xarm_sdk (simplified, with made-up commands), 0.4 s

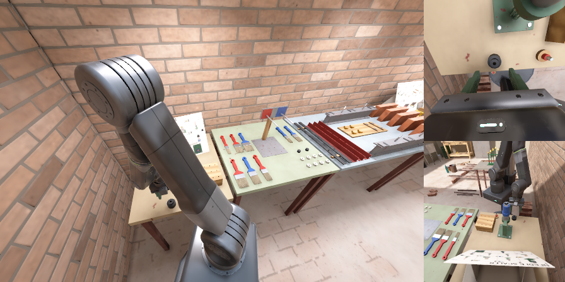R 220 299 102, -1 0 -100, 42 -91 0, 65. Base. Camera -87 18 768, 74 14 -66, 19 -98 0
arm.set_servo_cartesian([219.5, 299.2, 101.6, 179.9, 0.4, 24.8])
arm.set_gripper_position(501)
base.move(0.0, 0.0, 0.0)

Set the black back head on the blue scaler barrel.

arm.set_servo_cartesian([220.1, 299.2, 66.3, 180.0, 0.4, 24.8])
base.move(0.1, 0.0, 0.0)
